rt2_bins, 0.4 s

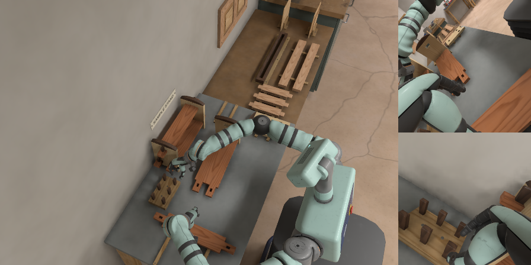R 703 41 920, 0 36 -93, 100 0 -1, 19, tips 13 17 104, 13 61 105, 5 37 62. L 526 237 956, 0 0 -100, 0 100 0, 81, tips 13 10 103, 18 -85 105, 3 -90 105. Base. Camera 217 750 2363, 27 -54 -80, -91 -42 -3

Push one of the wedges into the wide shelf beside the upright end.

0 134 124 121 128 128 128 208 128 131 127 127 125 128 128 128 129 128 128 128 128 128 128 0 128 128 128 128 128 128 128 128 128 128 128 128
